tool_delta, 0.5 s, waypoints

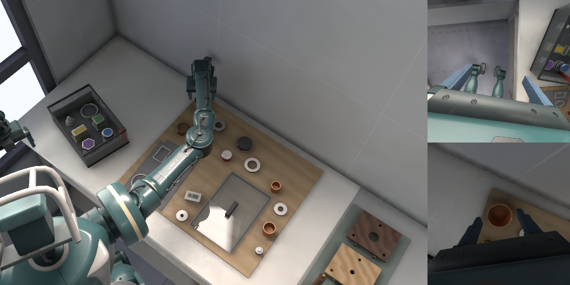R -5 1510 1093, 0 99 14, 100 0 -2, 75. L -600 1358 751, 0 100 0, 81 0 58, 110. Base. Camera 2386, 2 86 51, 100 -3 0

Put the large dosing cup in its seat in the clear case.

R495501521 L500500500 B500500500
